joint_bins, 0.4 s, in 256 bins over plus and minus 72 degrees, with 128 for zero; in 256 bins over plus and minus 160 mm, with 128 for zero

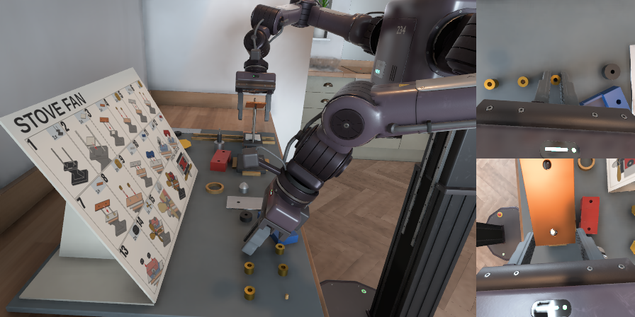R joints 108 44 -106 111 -55 20 -106, 457 -46 144, 0 46 -89, 100 0 0, 63. L joints 109 88 -126 118 -47 -16 -75, 467 359 30, 45 -8 -89, -16 -99 0, 14. Torso joints 775. Base. Camera 499 789 381, 0 -91 -40, -100 -2 5

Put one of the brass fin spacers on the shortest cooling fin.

126 140 133 131 135 136 125 147 128 128 128 128 128 128 128 0 128 128 128 128
